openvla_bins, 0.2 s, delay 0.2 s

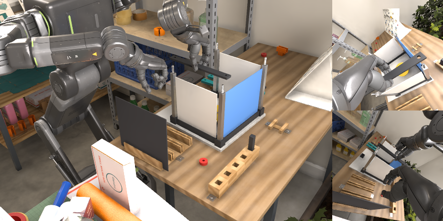R -40 -75 1088, 13 80 59, 75 -47 46, 23, tips 15 28 125, 24 66 126, 7 66 126, -10 40 66, -22 39 59. L 112 -152 1177, 5 83 56, -69 43 -58, 18, tips 14 -29 124, 23 -62 125, 5 -62 125, -10 -43 56, -22 -42 51. Base. Camera 1629, -5 -83 -56

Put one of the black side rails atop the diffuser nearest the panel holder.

128 128 128 128 128 128 61 128 128 128 128 128 128 128 128 128 128 128 128 128 128 128 127 128 128 128 128 128 9 128 128 128 128 128 128 128 129 127 128 128 128 128 128 128 128 128 128
